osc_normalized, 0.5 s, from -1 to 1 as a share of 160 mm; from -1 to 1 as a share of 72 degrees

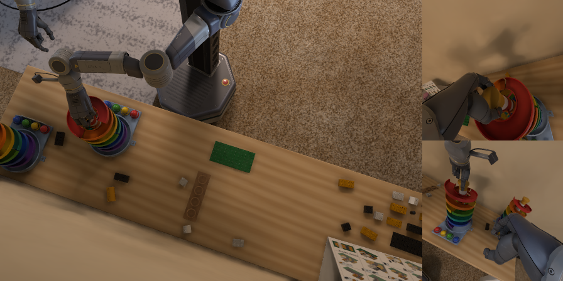R 430 -335 1090, 2 27 -96, 97 23 8, 23, tips 15 21 124, 15 73 125, 6 44 74, -10 40 66, -22 39 60. L 593 -73 1058, 0 1 -100, -78 -62 0, 33, tips 17 -22 124, 23 -71 125, 6 -69 125, -10 -40 65, -21 -39 59. Base. Camera 674 507 2250, -19 -11 -98, -49 87 0

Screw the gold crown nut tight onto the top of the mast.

[0.000, 0.000, 0.000, 0.000, 0.000, 0.000, 0.53, 0.000, 0.000, 0.000, 0.000, 0.000, 0.000, 0.000, 0.000, 0.000, 0.000, 0.000, 0.000, 0.000, 0.000, 0.000, -0.002, 0.000, -0.006, -0.002, 0.005, -0.702, 0.68, -0.017, -0.040, -0.016, -0.003, 0.027, -0.005, -0.003, 0.032, -0.015, 0.001, 0.001, -0.024, 0.002, -0.004, -0.015, 0.001, -0.002, 0.000]
